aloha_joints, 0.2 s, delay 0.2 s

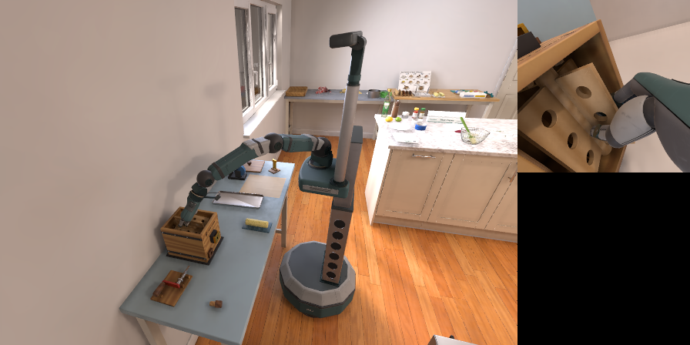R joints -51 65 43 33 -51, 570 607 161, 49 -13 -86, 0 99 -16, 3, tips 13 37 124, 21 53 126, 4 56 125. Torso joints 727. Base. Camera -54 1272 908, 31 -80 -51, -94 -34 -4
[-0.893, 1.134, 0.753, 0.579, -0.890, 0.03, 0.013, 0.037, 0.124, 0.021, 0.053, 0.126, 0.004, 0.056, 0.125, 0.727, 0.000, 0.000, 0.000]

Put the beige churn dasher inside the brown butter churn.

[-0.894, 1.145, 0.760, 0.561, -0.891, 0.00, 0.015, 0.052, 0.118, 0.020, 0.042, 0.121, 0.005, 0.052, 0.123, 0.727, 0.000, 0.000, 0.000]
